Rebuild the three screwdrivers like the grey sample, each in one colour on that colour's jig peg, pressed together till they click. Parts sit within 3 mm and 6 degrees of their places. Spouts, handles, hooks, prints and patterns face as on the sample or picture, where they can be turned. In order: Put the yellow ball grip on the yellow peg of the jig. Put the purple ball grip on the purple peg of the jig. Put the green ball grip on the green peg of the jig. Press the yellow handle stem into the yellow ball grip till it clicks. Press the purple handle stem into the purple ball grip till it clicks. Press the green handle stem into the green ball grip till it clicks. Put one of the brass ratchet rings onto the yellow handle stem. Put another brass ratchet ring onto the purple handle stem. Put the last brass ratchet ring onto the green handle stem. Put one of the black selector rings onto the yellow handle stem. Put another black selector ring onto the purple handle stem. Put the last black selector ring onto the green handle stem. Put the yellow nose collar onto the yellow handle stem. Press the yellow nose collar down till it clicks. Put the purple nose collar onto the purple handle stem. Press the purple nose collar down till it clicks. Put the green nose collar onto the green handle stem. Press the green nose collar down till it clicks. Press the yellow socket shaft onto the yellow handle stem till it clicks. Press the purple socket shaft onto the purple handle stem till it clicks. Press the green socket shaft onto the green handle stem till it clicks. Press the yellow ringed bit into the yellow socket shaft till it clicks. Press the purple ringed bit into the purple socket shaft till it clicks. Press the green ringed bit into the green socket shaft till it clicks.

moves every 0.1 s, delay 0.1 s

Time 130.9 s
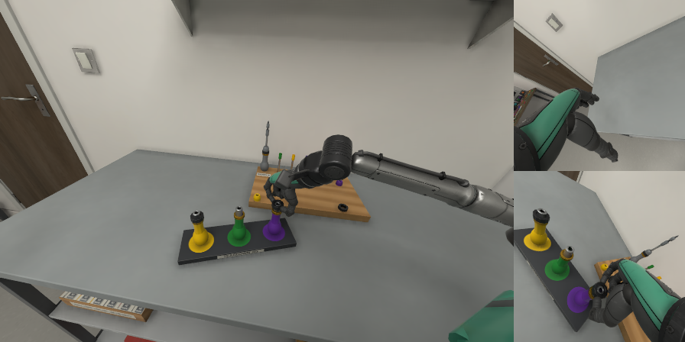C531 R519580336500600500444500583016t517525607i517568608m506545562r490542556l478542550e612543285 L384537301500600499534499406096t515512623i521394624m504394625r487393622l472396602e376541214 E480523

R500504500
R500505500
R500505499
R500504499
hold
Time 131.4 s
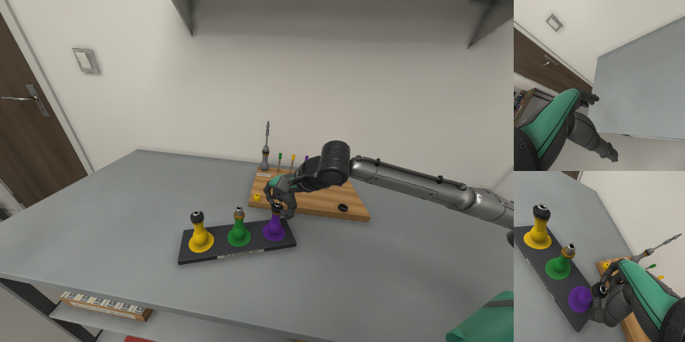C531 R519583336500600500444500583016t517525607i517568608m506545562r490542556l478542550e612544285 L384537301500600499534499406096t515512623i521394624m504394625r487393622l472396602e376541214 E480523

hold
Rt501504498i501495498r500501500
Rt500501500i500498500
Rt500499500i500501500r500499500
Rt500498500i500501500r500499500
Rt500498500i500502500
Rt500497500i500502500
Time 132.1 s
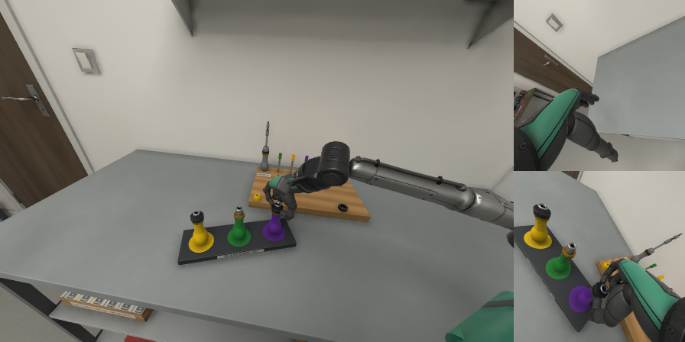C531 R519583336500600500444500583018t517524607i517569608m506545562r490542556l478542550e612544285 L384537301500600499534499406096t515512623i521394624m504394625r487393622l472396602e376541214 E480523

Rt499495500i499506500m500499502r500500501l500499501
Rm500499506r500499504l500499503
Rm500498507l501497504
Rm500499507r500499507l501498505
R500499500m500500503l500499503
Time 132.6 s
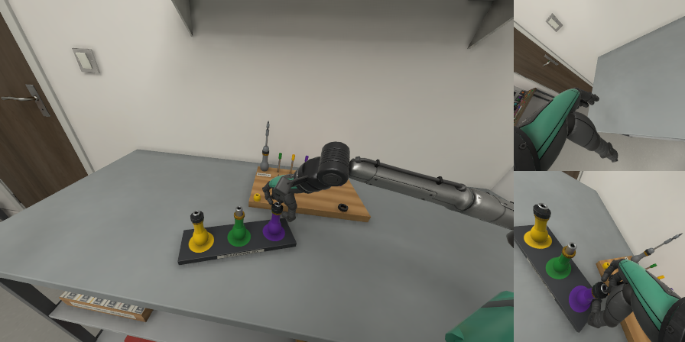C531 R519583336500600500444500583026t516518607i516575608m506543568r490541560l478539554e612544284 L384537301500600499534499406096t515512623i521394624m504394625r487393622l472396602e376541214 E480523

R500497500m500500503r500500504l500500502
R501493500m500501504r500500502l500500502e502495499
R504491502m500501504r500500502
R508490503l501500502
R516494506m500500501
